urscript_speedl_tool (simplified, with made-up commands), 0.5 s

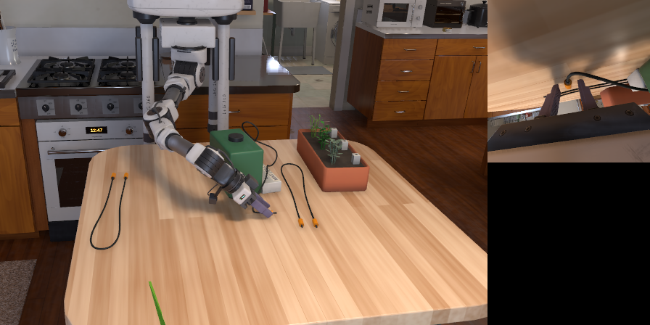R 92 718 1311, 73 67 10, -13 -1 99, 34. Base. Camera 737, 2 40 92, 100 -4 0

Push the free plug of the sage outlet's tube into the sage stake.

speedl(in_tool([0.010, 0.000, 0.009, 0.00, 0.01, 0.00]), a=5)
rq_move(254)
set_base([0.000, 0.000, 0.000])
